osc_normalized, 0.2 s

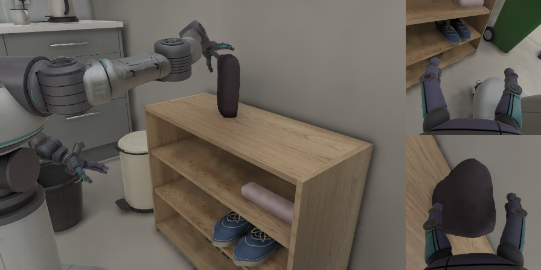R 550 -423 819, 76 -41 -51, 15 -65 74, 83, tips 0 -50 96, 8 49 97, -8 49 97. L 270 -71 513, -10 -90 -42, -98 2 18, 83, tips 0 50 96, 8 -49 97, -8 -49 97. Camera -496 -503 978, 91 13 -38, 13 -99 -2

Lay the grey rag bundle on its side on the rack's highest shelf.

[0.068, -0.034, -0.068, 0.000, 0.000, 0.000, -1.00, 0.000, 0.000, 0.000, 0.000, 0.000, 0.000, 0.000, 0.000, 0.000, 0.000, 0.000, 0.000, 0.000, 0.000, 0.000, -1.00, 0.000, 0.000, 0.000, 0.000, 0.000, 0.000, 0.000, 0.000, 0.000]
